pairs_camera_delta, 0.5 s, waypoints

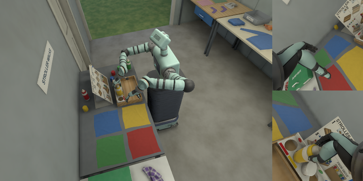R -190 -35 1562, 6 63 77, -87 41 -27, 37, tips 13 10 104, 18 59 106, 4 59 106. L -22 67 1193, 7 63 77, 97 -23 10, 81, tips 13 10 103, 18 -89 104, 3 -90 105. Base. Camera 1356, -7 -64 -77

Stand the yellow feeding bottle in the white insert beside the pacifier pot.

R: position x=+1 y=+8 z=+10 rotation rx=+0.1 ry=+0.4 rz=-0.3 grip=-15 thumb thumb_x=+2 thumb_y=+29 thumb_z=-7 index index_x=-1 index_y=-18 index_z=-5 middle middle_x=+1 middle_y=-12 middle_z=-4 | L: position x=+0 y=+0 z=+0 rotation rx=+0.1 ry=+0.0 rz=+0.0 | base forward=+0 left=+0 turn_left=+0.0
